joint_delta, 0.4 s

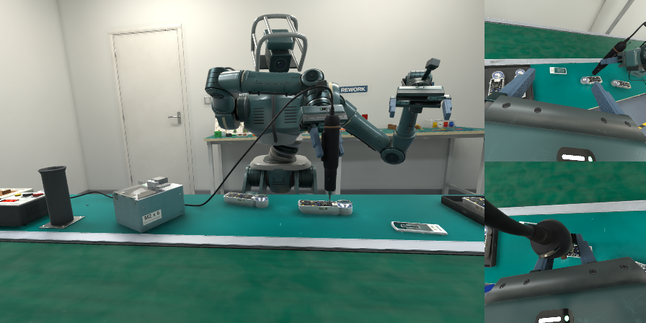R joints 106 -10 -100 72 -104 69 -110, 525 171 922, 54 18 -82, 31 -95 0, 40. L joints -3 48 54 130 -97 89 -1, 382 411 1002, 83 -28 -48, -28 -96 8, 110. Torso joints 267. Base. Camera 1145 102 1019, -96 -23 -19, -23 97 -4

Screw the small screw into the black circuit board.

R532512524501529534494482 L501501501501501501502500
